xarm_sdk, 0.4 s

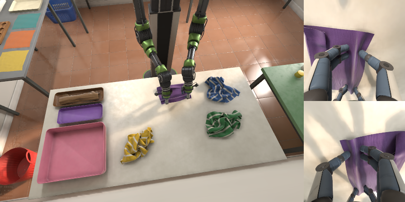R 533 -86 16, -4 0 -100, -100 -8 4, 23, tips 0 -19 144, 12 21 146, -12 21 146. L 512 84 17, -3 0 -100, 99 11 -3, 23, tips 0 20 144, 12 -21 146, -12 -20 146. Base. Camera 1041 -245 1057, -44 5 -90, 13 99 -1
right.set_servo_cartesian([533.4, -85.7, 16.2, 177.9, 0.2, -85.7])
right.set_gripper_position(155)
right.move_thumb(0.0, -18.8, 144.1)
right.move_index(11.5, 21.3, 146.4)
right.move_middle(-11.5, 21.3, 146.5)
left.set_servo_cartesian([511.9, 84.1, 16.6, -178.1, -0.1, 96.3])
left.set_gripper_position(154)
left.move_thumb(0.0, 19.5, 144.1)
left.move_index(11.5, -20.6, 145.9)
left.move_middle(-11.5, -20.3, 145.9)
base.move(0.0, 0.0, 0.0)

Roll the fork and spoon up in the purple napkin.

right.set_servo_cartesian([531.4, -86.3, 13.4, 177.2, -0.1, -85.7])
right.set_gripper_position(86)
right.move_thumb(0.0, -12.3, 142.9)
right.move_index(11.5, 14.2, 144.5)
right.move_middle(-11.5, 13.9, 144.7)
left.set_servo_cartesian([509.6, 83.9, 12.6, -177.3, -0.3, 96.3])
left.set_gripper_position(148)
left.move_thumb(0.0, 20.9, 144.9)
left.move_index(11.5, -20.3, 146.1)
left.move_middle(-11.5, -20.2, 146.2)
base.move(0.0, 0.2, 0.0)
